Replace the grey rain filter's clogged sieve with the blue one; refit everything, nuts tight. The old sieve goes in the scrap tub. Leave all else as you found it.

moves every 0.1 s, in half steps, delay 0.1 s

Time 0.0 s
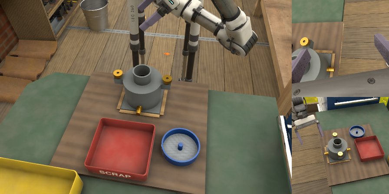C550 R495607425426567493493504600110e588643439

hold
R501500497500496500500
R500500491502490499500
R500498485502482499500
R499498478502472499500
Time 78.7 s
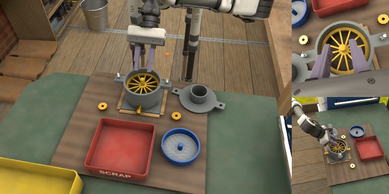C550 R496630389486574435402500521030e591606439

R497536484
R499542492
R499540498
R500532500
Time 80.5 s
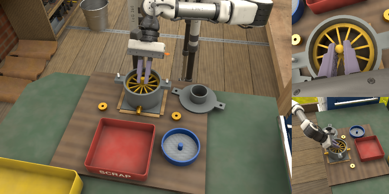C550 R495639386486574435402500521012e591612438

R496456502500502500500
R479448507500506500500
R456440515500510500500
R434440525500514500500
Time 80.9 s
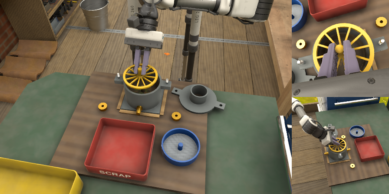C550 R494631386485574435403500523012e590606437

R418448532500516500500
R406468535500516500500
R402492537498518501500
R411528535498518501500
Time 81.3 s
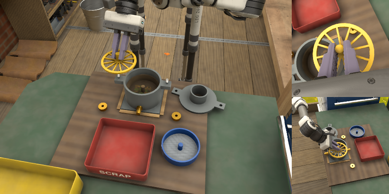C550 R474620394477575437406500535012e578596427

R424558531501518502500e445516454
R442582523501518502500
R459596516500516500500
R474600511500516500500
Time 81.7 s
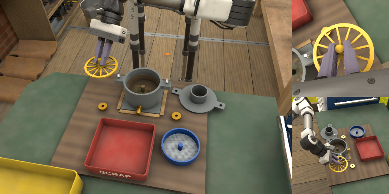C550 R461631399470574440411500545012e567598418

R486596508500516500500
R493578505500512500500
R497556503500508500500
R500538500
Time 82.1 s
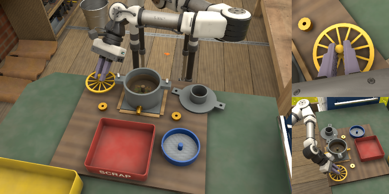C550 R457650401464574444416500555012e566608415

R502526499
R500514500
hold
hold
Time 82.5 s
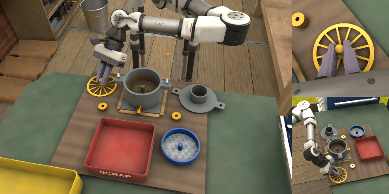C550 R457656401462574444417500556012e567612415

R500500500500500500500
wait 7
R500500500500500500518
hold
hold
hold
hold
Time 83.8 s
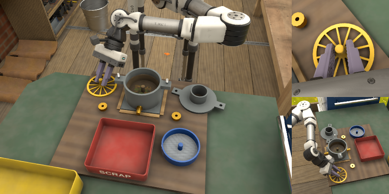C550 R457656401462574444417500556028e567612415

hold
R500484500502500499500
R502464499
R509438496502494499500
